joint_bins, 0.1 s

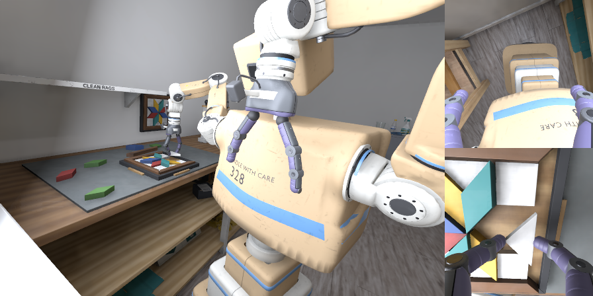R joints 50 146 -69 115 -66 29 -127, 32 -615 844, 0 0 -100, -95 -32 0, 34, tips 0 -25 146, 0 26 147. L joints 162 13 -91 109 -74 65 -75, 227 97 1032, 0 0 -100, -1 -100 0, 126, tips 0 75 146, 0 -74 147. Torso joints 318. Base. Camera 504 311 1145, -64 -73 -24, -77 63 11

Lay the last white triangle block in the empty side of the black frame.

130 126 124 130 130 123 129 38 128 128 128 128 128 128 128 128 128 128 128 128 128 255 128 128 128 128 128 128 128 128 128 128
